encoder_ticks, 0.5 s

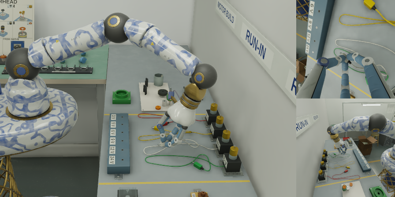R joints 9 63 -51 65 35 90 -30, 469 -294 64, -35 14 -93, 84 -39 -37, 7, tips 0 -9 145, 12 4 146, -12 5 147. Torso joints 506. Base. Camera 87 -1161 734, 30 82 -48, 95 -32 4
2154,2770,1467,2784,2442,3068,1702,7,0,-9,145,12,4,146,-12,5,147,506,0,0,2048

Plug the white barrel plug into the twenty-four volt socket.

2080,2536,1430,3118,2492,2806,1456,0,0,-4,142,1,1,141,0,0,140,505,0,0,2048
